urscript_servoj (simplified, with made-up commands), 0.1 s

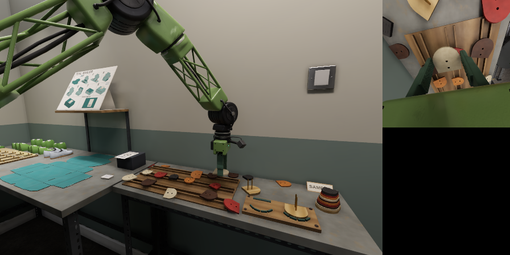R joints 0 47 89 1 44 57, 947 6 75, 0 1 -100, -84 -54 0, 59. Torso joints 592. Base. Camera 461 -479 357, 56 81 -14, 82 -57 -2
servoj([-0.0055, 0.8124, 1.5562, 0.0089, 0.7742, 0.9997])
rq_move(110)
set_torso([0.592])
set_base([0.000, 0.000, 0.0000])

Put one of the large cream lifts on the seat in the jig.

servoj([0.0608, 0.8224, 1.5151, 0.0025, 0.8066, 1.3079])
rq_move(131)
